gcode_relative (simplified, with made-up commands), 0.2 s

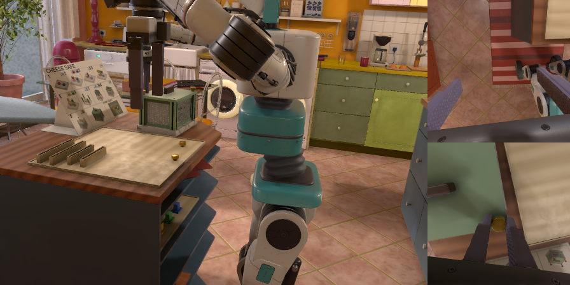R 568 -338 1031, 0 0 -100, 50 87 0, 25. L 310 369 1170, 0 0 -100, 0 -100 0, 128. Base. Camera 38 1182 1356, 14 -94 -32, -98 -16 5

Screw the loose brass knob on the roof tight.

T1 G91 G1 X0.0 Y0.0 Z0.0 A0.0 B0.0 C-22.8 S21.9
